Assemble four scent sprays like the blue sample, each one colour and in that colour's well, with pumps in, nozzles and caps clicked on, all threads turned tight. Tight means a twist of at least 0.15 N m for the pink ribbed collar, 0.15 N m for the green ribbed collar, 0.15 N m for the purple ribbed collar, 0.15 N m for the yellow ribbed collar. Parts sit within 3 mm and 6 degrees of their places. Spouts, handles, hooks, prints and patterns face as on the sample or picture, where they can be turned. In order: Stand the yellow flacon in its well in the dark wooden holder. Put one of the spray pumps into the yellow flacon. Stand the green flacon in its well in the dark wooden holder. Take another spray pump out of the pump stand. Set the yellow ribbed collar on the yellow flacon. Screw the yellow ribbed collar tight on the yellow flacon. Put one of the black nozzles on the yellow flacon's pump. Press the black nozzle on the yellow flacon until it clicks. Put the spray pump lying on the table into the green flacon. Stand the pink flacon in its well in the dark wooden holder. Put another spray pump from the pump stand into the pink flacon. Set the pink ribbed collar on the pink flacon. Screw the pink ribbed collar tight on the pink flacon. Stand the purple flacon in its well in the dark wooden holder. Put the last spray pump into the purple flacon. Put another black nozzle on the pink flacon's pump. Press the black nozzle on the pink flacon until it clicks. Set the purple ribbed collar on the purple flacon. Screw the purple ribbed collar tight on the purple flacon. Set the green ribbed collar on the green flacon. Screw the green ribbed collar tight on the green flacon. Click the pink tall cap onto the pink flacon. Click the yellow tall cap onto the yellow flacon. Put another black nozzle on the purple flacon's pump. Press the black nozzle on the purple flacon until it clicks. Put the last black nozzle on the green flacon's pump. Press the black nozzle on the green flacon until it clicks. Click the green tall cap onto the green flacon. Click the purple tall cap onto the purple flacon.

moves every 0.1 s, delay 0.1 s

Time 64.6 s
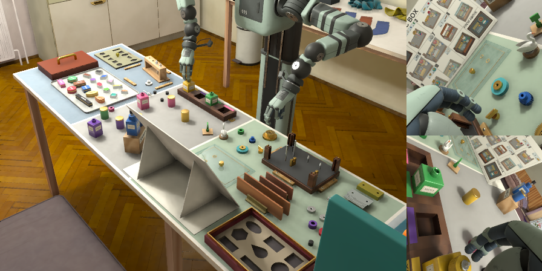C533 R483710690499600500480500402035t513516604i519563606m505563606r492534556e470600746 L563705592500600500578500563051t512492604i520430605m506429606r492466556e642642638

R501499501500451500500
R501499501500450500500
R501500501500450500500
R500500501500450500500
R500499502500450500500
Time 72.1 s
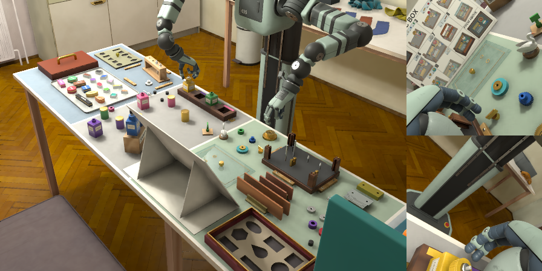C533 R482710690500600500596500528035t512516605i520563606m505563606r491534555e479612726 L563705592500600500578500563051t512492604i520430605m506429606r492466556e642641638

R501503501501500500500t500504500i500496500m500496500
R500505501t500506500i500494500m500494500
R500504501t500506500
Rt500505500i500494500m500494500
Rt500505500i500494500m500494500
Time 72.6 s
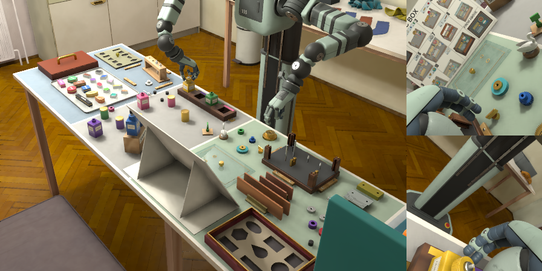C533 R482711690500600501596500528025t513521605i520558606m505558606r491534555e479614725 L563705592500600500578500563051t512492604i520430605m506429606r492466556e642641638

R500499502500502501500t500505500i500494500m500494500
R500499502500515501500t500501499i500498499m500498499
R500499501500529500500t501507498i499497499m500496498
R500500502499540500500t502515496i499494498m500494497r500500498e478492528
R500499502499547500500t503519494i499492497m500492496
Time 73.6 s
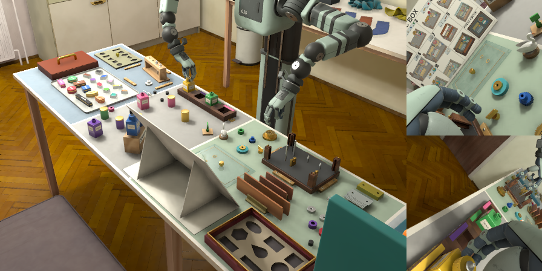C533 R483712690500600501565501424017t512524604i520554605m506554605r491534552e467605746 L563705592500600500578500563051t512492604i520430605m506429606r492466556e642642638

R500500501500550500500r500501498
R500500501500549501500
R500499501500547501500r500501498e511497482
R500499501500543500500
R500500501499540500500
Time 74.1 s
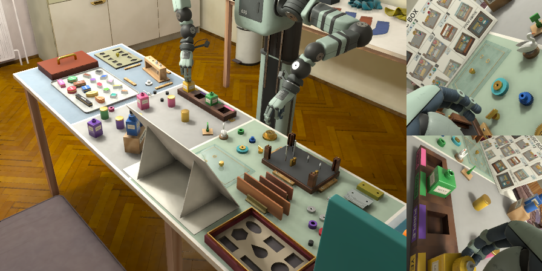C533 R483712690501600502478502402017t512524604i520554605m506554605r491535549e469602745 L563705592500600500578500563051t512492604i520430605m506429606r492466556e642641638

R500500501500538501500r500501499
R500500501500538500500e529507463
R500499501500539500500
R499500501500542500500e528514469
R499500501500547501500
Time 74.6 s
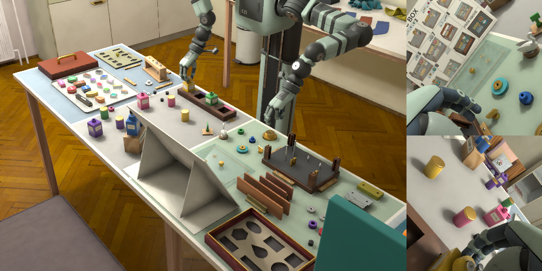C533 R483712690501600501419501442017t512524604i520554605m506554605r491536548e484603726 L563705592500600500578500563051t512492604i520430605m506429606r492466556e642641638

R500499502500546501500
R500499502500541501500t503516495m499491497
R500499502500528500500t501508498i499496499m499496499
Rt499500500i500501500m501500500
R499498502500502500500t500499500m501501500
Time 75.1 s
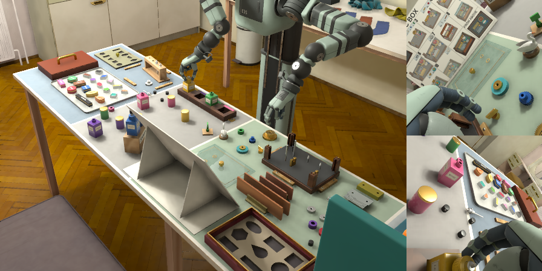C533 R483711690500600500401500513017t513524604i520554605m505554605r491536547e494610716 L563705592500600500578500563051t512492604i520430605m506429606r492466556e642641638

Ri500501500
R500497501t500500499m500501500
R501495500t500499500i500501500m500502500
R500496501500491500500t500495500i500505500m500506499r500500501
R500498502500476500500t500493500i500508500m499507499r500499504
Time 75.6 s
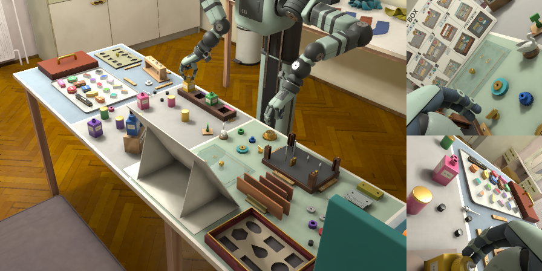C533 R483710690500600500401500515022t512522604i520556605m506557606r491536547e494609716 L563705592500600500578500563051t512492604i520430605m506429606r492466556e642641638

R500499502499463500500i500506500m499505500r500498505e486489514
R500499501499455500500t500497500r500498505
R500499502500455500500r500499504
R500499502500458500500
R500500501500460499500r500500502e475487531
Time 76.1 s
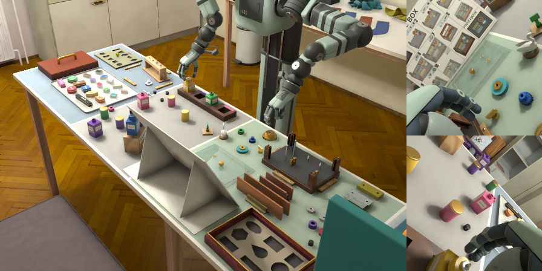C533 R482710690500600500414500449035t512515604i520563605m505563605r491534553e486603725 L563705592500600500578500563051t512492604i520430605m506429606r492466556e642642638

R499499501500461500500e478488532
R500498501500462500500
R500499501500461500500
R499499501499459500500
R500500501499456499500
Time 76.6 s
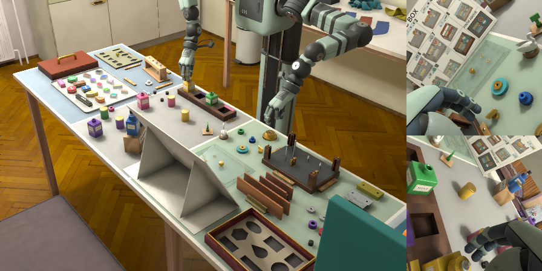C533 R482710690500600501470501405035t512515604i520563605m505563605r491534555e472599743 L563705592500600500578500563051t512492604i520430605m506429606r492466556e642641638

R501500501500453499500
R501499500500451500500
R500499500500450500500
R501500501500450500500
R501500502500449500500
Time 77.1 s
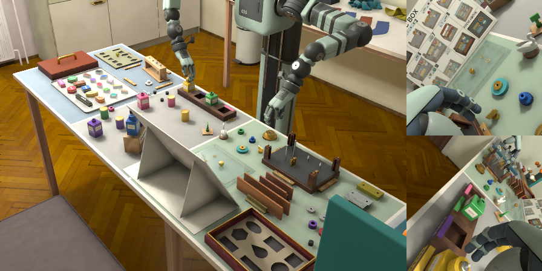C533 R482710690500600501555501417035t512515604i520563605m505563605r491534555e467603748 L563705592500600500578500563051t512492604i520430605m506429606r492466556e642641638

R501500502500450500500
R501500502500450500500
R501500503500452500500
R501499502501457500500
R501499502501466500500
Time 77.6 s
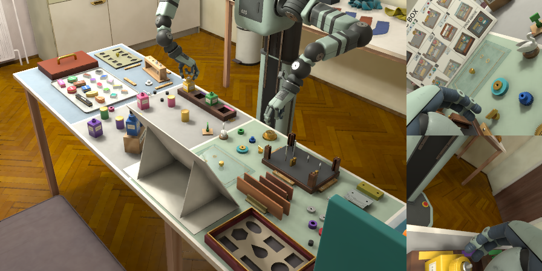C533 R482710690500600500600500497035t512515604i520563605m505563605r491534555e474610732 L563705592500600500578500563051t512492604i520430605m506429606r492466556e642642638

R501500502500482500500
R500499502500495500500
hold
hold
R500503502499500500500t500502500i500498500m500498500
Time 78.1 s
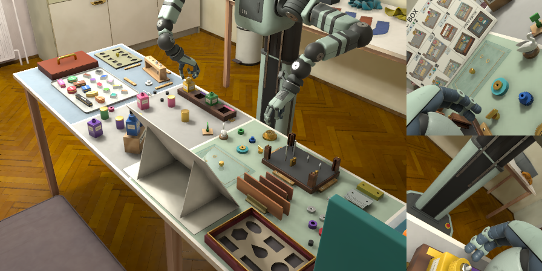C533 R482710690500600501596500529035t512515604i520563605m505563605r491534555e479612726 L563705592500600500578500563051t512492604i520430605m506429606r492466556e642642638

R500506501499500499500t500505500i500495500m500495500
Rm500495500
R500501502t500505500i500495500m500495500
Rt500504500i500495500m500495500
R500500502500503500500t500504500i500495500m500495500
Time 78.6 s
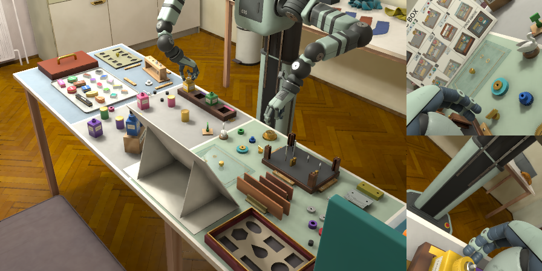C533 R482712690501600500596499529025t512520604i520558605m505558605r491534555e479614726 L563705592500600500578500563051t512492604i520430605m506429606r492466556e642642638

R500499501500515500500t500504500i500495500m500495500
R501499501500529500500t500499500i500495500m500500499
R500500502500540501500t500501500i499499500m500498499
R500500502500547500500t501509498i499498499m500495498r500500499e479489532
R500499501499549500500t502516495i499496498m500492497r500500497
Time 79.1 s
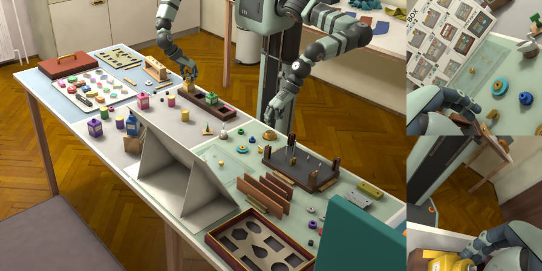C533 R482712690500600501599500489020t512521605i520552606m505555605r491534555e473611733 L563705592500600500578500563051t512492604i520430605m506429606r492466556e642642638

R500499501499550500500t502518494i499493497m499491496
R500499501500550500500t502516495m499490496
R500499500500550500500m499489496r500500498
R500499500500550501500r500500498e496495513
R499499501500549501500r500500498
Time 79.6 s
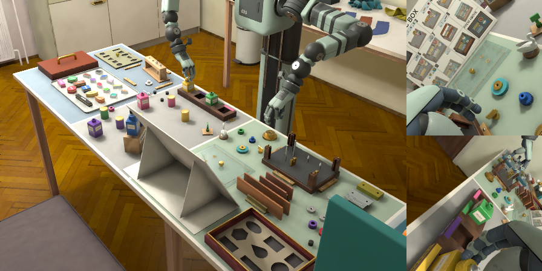C533 R483712690500600501549500413015t512525604i520550604m505555605r491534552e466605748 L563705592500600500578500563051t512492604i520430605m506429606r492466556e642642638

R499499501499548501500r500500498
R500500501499547501500e513496479
R500500501500544500500r500501498
R500500501500539500500
R499500501500537500500e529501462
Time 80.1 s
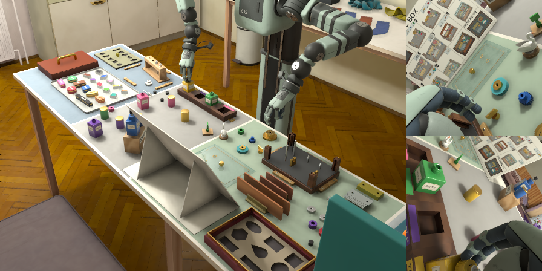C533 R483712690500600501463501407015t513524604i520550604m505554605r491534549e471602742 L563705592501600500578500563051t512492604i520430605m506429606r492466556e642641638

R500500501500537500500i499495499r500501499e527508464
R499500501500538500500
R499500501500542500500
R500500502500547501500r500501499
R500500502500546501500
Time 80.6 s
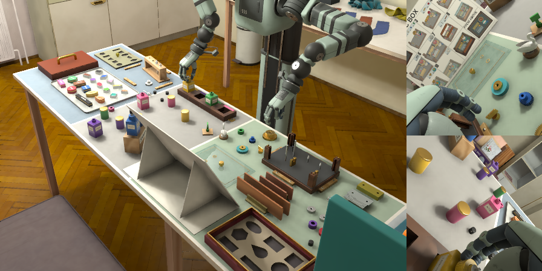C533 R482712690501600501411501455015t513524604i520550605m505555605r491535548e486605723 L563705592500600500578500563051t512492604i520430605m506429606r492466556e642641638

R500500502500541500500
R499500503500529500500t500508498i499497499m500495498
R500499502500513500500t500501500i500500501m500499500r500499501
Rt500499500i500501500m500501500
R500499502
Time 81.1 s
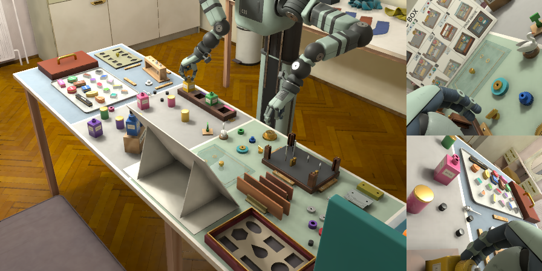C533 R482711690500600501401500515017t512524604i520550605m505555606r491536547e494610716 L563705592501600500578500563051t512492604i520430605m506429606r492466556e642641638

R500497502t500499500i500501500m500501500
R500495501i500502500m500501500
R500496501500491500500t500496500i500505500m500505500
R500498501500476500500t500493500i500510500m500507500r500499503
R499499501499463500500i500509500r500499505
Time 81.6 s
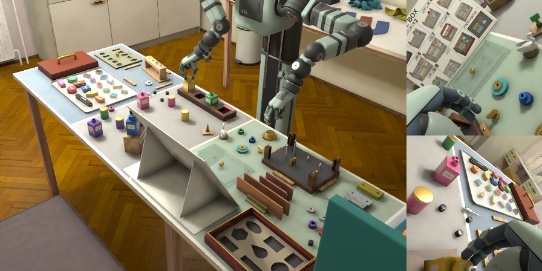C533 R483710690500600501400500510022t512521604i520553605m505558606r491535548e494609717 L563705592500600500578500563051t512492604i520430605m506429606r492466556e642641638

R500499502499453500500i500507500r500499505
R500499502500451500500t500499500i500503500r500500504
R500499502500455500500r500500503e475485529
R500500502500459500500e484482526
R500499501500460500500e491483521
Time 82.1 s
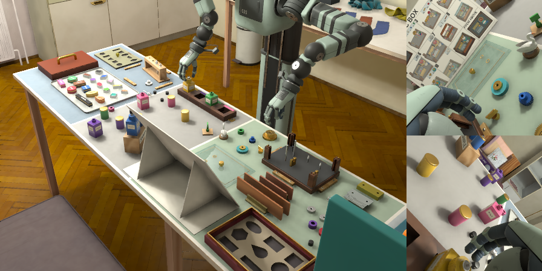C533 R482710690500600501425501434035t512515604i520563605m505564606r491534554e484601728 L563705592500600500578500563051t512492604i520430605m506429606r492466556e642641638

R500498500500460500500e487490522
R500498500499459499500
R499499501499456499500
R499499501500452500500
R500500501500448500500
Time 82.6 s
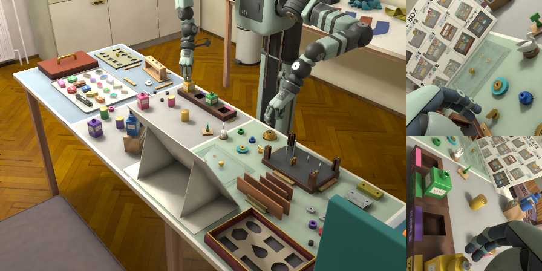C533 R482710690500600501492501400035t512515604i520563605m505564606r491534555e474597741 L563705592500600500578500563051t512492604i520430605m506429606r492466556e642641638

R501500500500448499500
R501499501500453500500
R501499502500462500500
R501500502500478499500
R500500502
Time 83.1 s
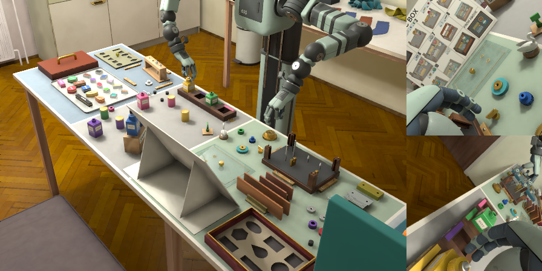C533 R482710690499600500572501431035t512515604i520563605m505564606r491534555e472603740 L563705592500600500578500563051t512492604i520430605m506429606r492466556e642642638

R500499502500499500500
hold
R501501501t500502500i500499500m500497499
R500504500t500505500i500495500m500494499
R500507500
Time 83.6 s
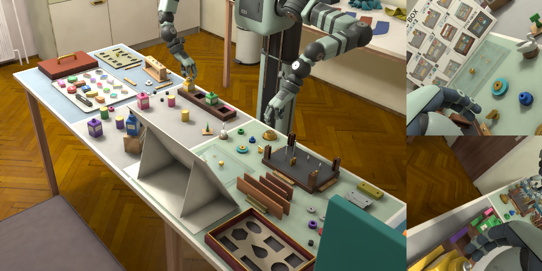C533 R482710690500600500577500436034t512516604i520563605m505563606r491534555e472604739 L563705592500600500578500563051t512492604i520430605m506429606r492466556e642642638

Rt500505500i500495500m500495500
Rt500504500i500495500m500496500
Rt500504500i500495500m500496500
Rt500504500i500495500m501496500
Rt500499500i500501500m501496500
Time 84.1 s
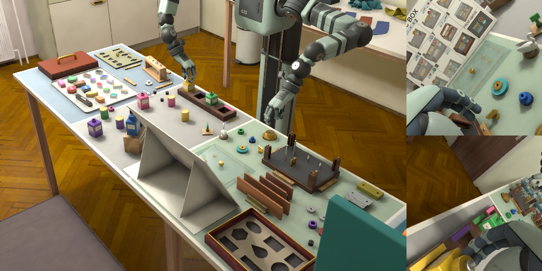C533 R482712690500600500577500436021t512522605i520556605m505555605r491534555e472605738 L563705592500600500578500563051t512492604i520430605m506429606r492466556e642642638

Rt501504499i500498499m500499499
R500500502t502514496i499493498m499495498r500500498
Rt502519494i499491497m499494497
R500500502499500500500t502517495r500500498
Ri498490497m500493497r500500498
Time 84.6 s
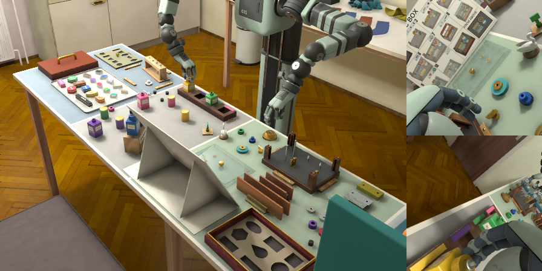C533 R482712690500600500577500436017t512524604i520555605m505553605r491534554e472605738 L563705592500600500578500563051t512492604i520430605m506429606r492466556e642642638

R500499501500506500500r500500498
R500499501500518500500r500500498
R500499501500519500500r500500498
R501499502500510500500
Rm500494498r500501498
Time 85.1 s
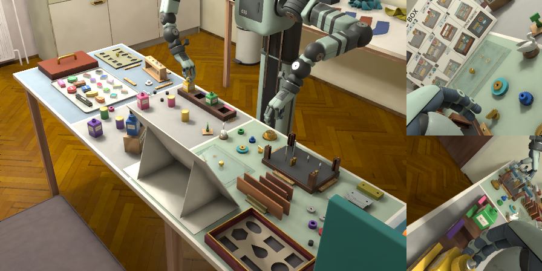C533 R482712690500600500563500423017t512524604i520555605m505553604r491534551e471604741 L563705592500600500578500563051t512492604i520430605m506429606r492466556e642642638

R500500501
hold
R500500501500510500500r500501498
R500500501500529500500
R501499502500531500500
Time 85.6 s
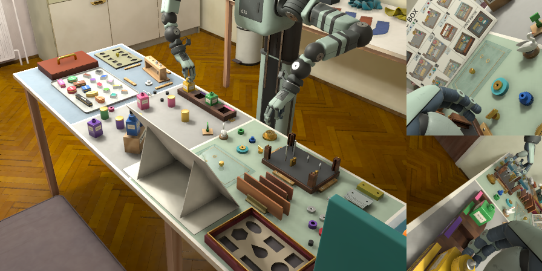C533 R482712690500600500557500418017t512525604i520554605m505553605r491535549e471603741 L563705592500600500578500563051t512492604i520430605m506429606r492466556e642641638

R501499502499516500500t503518494i499489497m500493497
Rt503515495i499490497m500494497
R500500501500500500500
hold
R500499502500510500500
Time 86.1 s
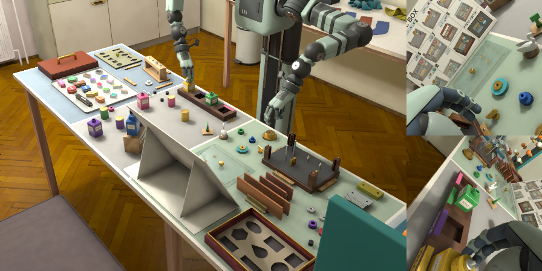C533 R482712690500600500531500405016t512525604i521554605m505553604r491536547e471602743 L563705592500600500578500563051t512492604i520430605m506429606r492466556e642641638

R500500502500529500500
R501499501500531500500
R501499501500516500500t503517495i498490497m500494498
Rt503516495
hold
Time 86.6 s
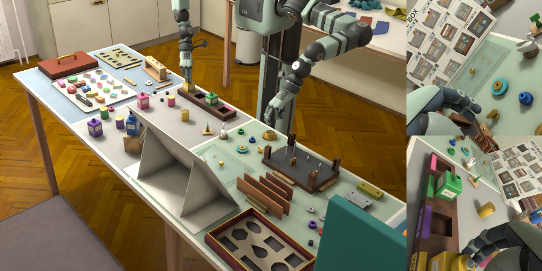C533 R483712690500600500497500400016t512525604i521554605m505553604r491536547e473600741 L563705592500600500578500563051t512492604i520430605m506429606r492466556e642642638

hold
hold
hold
R501500502500512500500
R500500502500522500500
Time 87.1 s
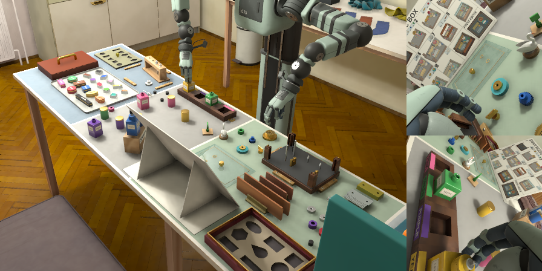C533 R482712690500600500497500400016t512525604i521554605m505553604r491536547e473600741 L563705592500600500578500563051t512492604i520430605m506429606r492466556e642641638

R501499501500515500500t504517495
R501499501500505500500t505519494i498488496m500492497
Rt504515495i498490497m500494498
hold
hold
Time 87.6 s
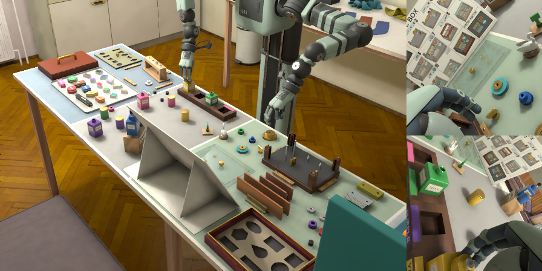C533 R482712690500600500476500403016t512525604i521554605m505553605r491536547e476598738 L563705592500600500578500563051t512492604i520430605m506429606r492466556e642641638

hold
R500500501500502500500
R500500501500512500500
R501500502500520500500
R501500501500515500500t503517495i498489497
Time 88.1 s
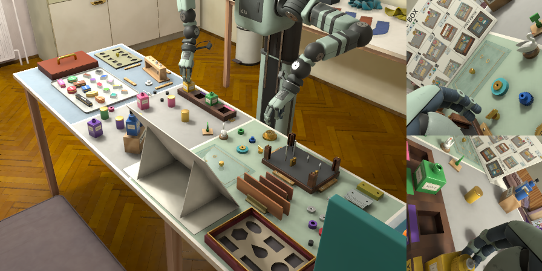C533 R482712690500600500469500405016t513524604i521554605m505553605r491536547e477598736 L563705592501600500578500563051t512492604i520430605m506429606r492466556e642641638

Rt504519494i498488496m500493497
Rt504521492i497487495m500492496
R500500502t504522492i497486495m500491496
R500500502500501500500t504518494i498488496m500493497r500501499
R501500501500508500500t503515496i499490497m500495498
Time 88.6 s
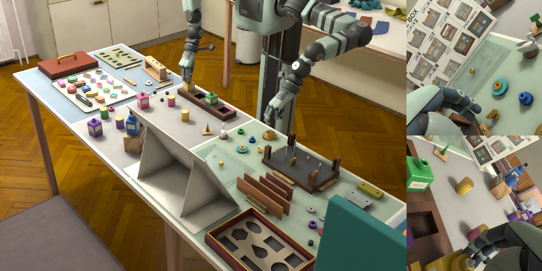C533 R482712690500600500456501410016t513525604i520554605m505553604r491536547e480598733 L563705592500600500578500563051t512492604i520430605m506429606r492466556e642641638

R501499501500514500500t503515495
R501499501500510501500t503517495i498489497m500494498
Rt504519493i497488496m499493497
Rt503516495i498489497m499495498
hold
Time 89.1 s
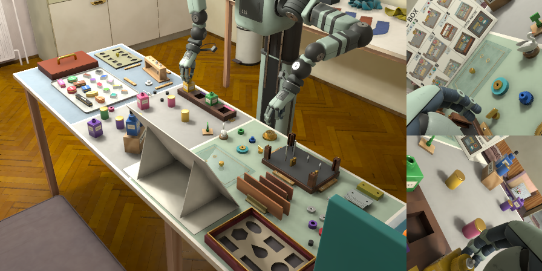C533 R482712690499600501444500417016t513525604i520554605m505553605r491537546e485597729 L563705592500600500578500563051t512492604i520430605m506429606r492466556e642641638

hold
Rt503515495
R501500501500506500500
R501500501500515499500t503516495i497488496
R500500501500516500500
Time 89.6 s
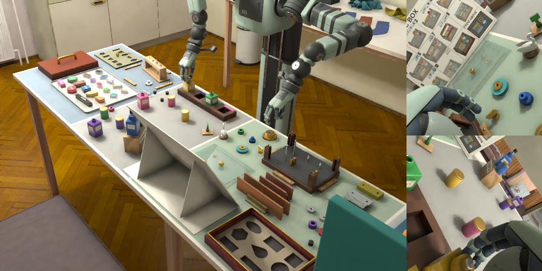C533 R482712690500600501441500419016t513525604i521554606m504552604r491537546e486598728 L563705592500600500578500563051t512492604i520430605m506429606r492466556e642641638

Rt503519493i497487495m500493497
R500500501500502500500t503520493i498486495
Rt503521492
hold
hold
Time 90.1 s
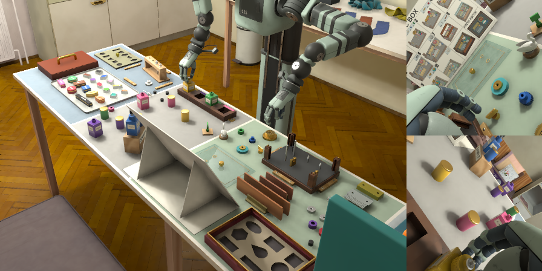C533 R482712690500600501430500428016t512525604i520554605m504552604r491537546e490598725 L563705592500600500578500563051t512492604i520430605m506429606r492466556e642641638

R501500501500509500500e503505495
R501500501500517500500e501510493
R501500501500512500500
hold
R500500502500501500500
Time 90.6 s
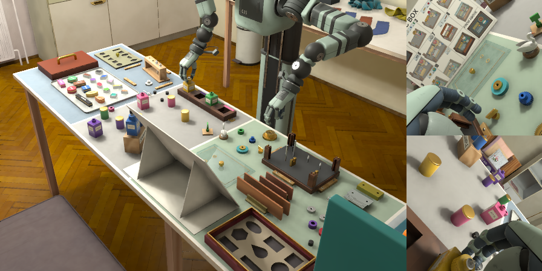C533 R482712690500600501420500440016t512525604i520554605m504552604r491537546e490600723 L563705592500600500578500563051t512492604i520430605m506429606r492466556e642641638

hold
R500500501
hold
hold
hold
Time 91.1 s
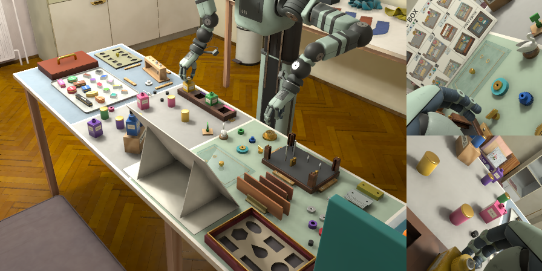C533 R482712690500600501419500441016t512525604i520554605m504552604r491537546e490601723 L563705592500600500578500563051t512492604i520430605m506429606r492466556e642641638

Rt502511497i499492498m500496499
R500499501t500501500i500499500m500499500
Rt500499500i500501500m500501500
hold
Rt500500499i500501500m500501500
Ri500501500m500501500
Rt500496500i500505500m500506500
Rt501491500i499508499m500511500r500499504
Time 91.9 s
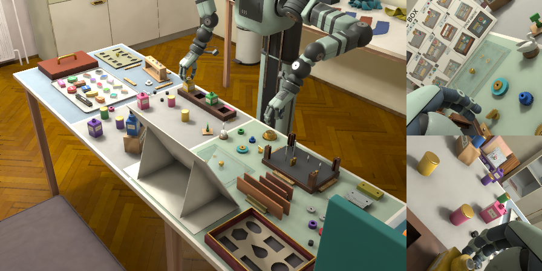C533 R482712690500600501419501441021t511522604i521557606m504554605r491537546e490600723 L563705592500600500578500563051t512492604i520430605m506429606r492466556e642641638

Rt501493501i499507500m501508501r500497505
Ri500504500r500499505
Rt500499500i500501500r500499504
R501499501i500499500r500499504
R501498501t500501500
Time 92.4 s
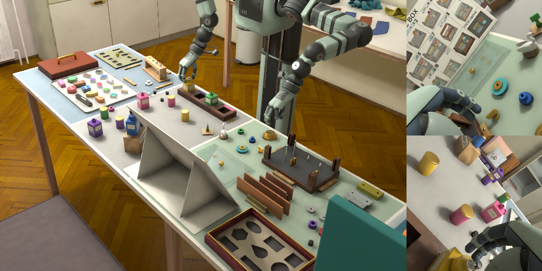C533 R482712690500600501419501441036t512515604i520564605m505563606r491535553e490600723 L563705592500600500578500563051t512492604i520430605m506429606r492466556e642641638

R500498502
R500498502
R500496501
R500495501500497500500r500500501
R500497501500485500500
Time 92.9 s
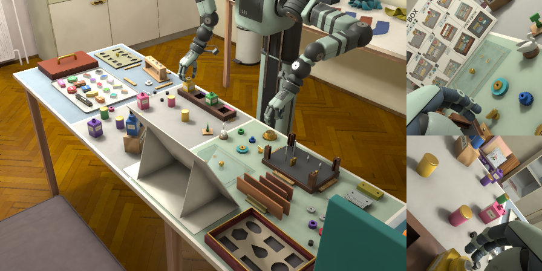C533 R482711690500600501420501440035t512516604i520563605m505563606r491534555e490599724 L563705592500600500578500563051t512492604i520430605m506429606r492466556e642641638

R500499502500474500500
R499499503500467499500e471496529
R499499502500464499500
R500499501499461500500
R500499501499458500500
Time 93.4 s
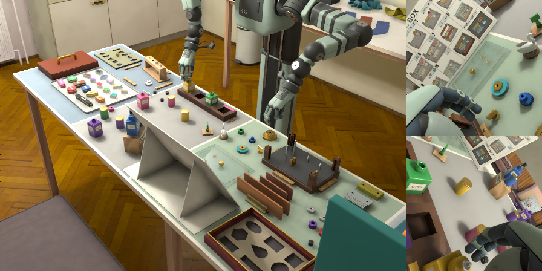C533 R482710690500600502463502407035t512516604i520563605m505563606r491534556e478597736 L563704592500600500578500563051t512492604i520430605m506429606r492466556e642641638

R500499500499457500500
R500499501500455500500
R500499501500458500500
R501500501500464500500
R501500502500476500500
